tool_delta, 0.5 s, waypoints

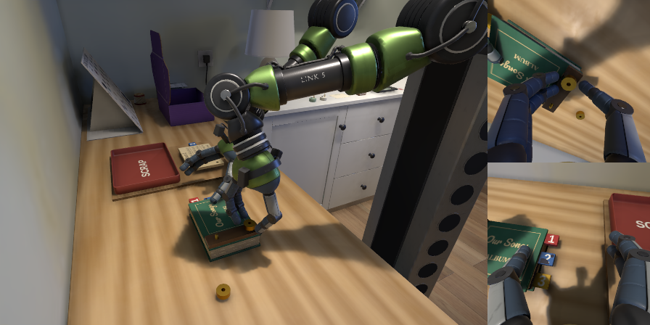R -98 371 588, -69 56 -45, -59 -9 80, 120, tips 0 -69 145, 12 68 147, -12 68 147. L 18 360 435, -6 100 5, 78 8 -63, 29, tips 0 24 145, 12 -23 146, -12 -22 146. Base. Camera 423, 1 47 88, 100 -2 0

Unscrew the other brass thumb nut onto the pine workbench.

R490500503497498495498t500502501i500500500m500500500 L497499501500511642500t500500500i500500500m500500500 B500500500
